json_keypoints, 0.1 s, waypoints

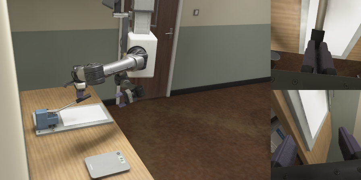R 130 45 949, 92 25 -31, 30 8 95, 80. L 402 196 1071, 0 0 -100, 26 -96 0, 9. Base. Camera 324 1768 1877, -16 -89 -43, -99 15 7
{"right": {"points": [20.1, 14.4, 986.7, 114.8, 40.5, 901.7, 145.0, 48.7, 996.3]}, "left": {"points": [401.6, 195.6, 1190.9, 405.6, 181.9, 1070.9, 397.9, 209.7, 1070.9]}, "base": [0.0, 0.0, 0.000]}

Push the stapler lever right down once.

{"right": {"points": [19.7, 14.8, 987.0, 112.3, 40.1, 895.2, 146.8, 49.7, 1003.1]}, "left": {"points": [397.1, 194.2, 1171.9, 400.8, 180.4, 1051.8, 393.1, 208.8, 1051.9]}, "base": [0.2, -0.5, 0.000]}
